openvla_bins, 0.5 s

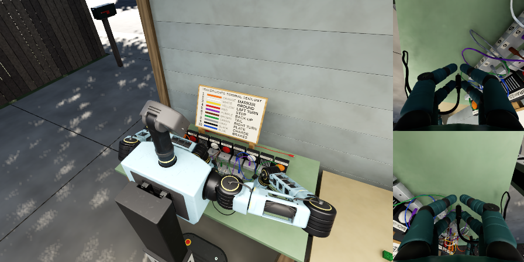R 313 319 1120, -12 56 82, -70 54 -47, 4, tips 19 -10 131, 19 10 131, -19 11 132, -19 -12 132. L 105 257 1220, 41 68 61, 7 -69 72, 4, tips 19 10 131, 19 -10 131, -19 -11 132, -19 11 132. Base. Camera 1154, -9 -75 -66

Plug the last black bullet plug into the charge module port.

128 128 127 128 128 128 11 128 128 128 128 128 128 128 127 127 128 129 127 128 128 127 128 128 128 9 128 128 128 128 128 128 128 129 127 128 127 127 134 120 128
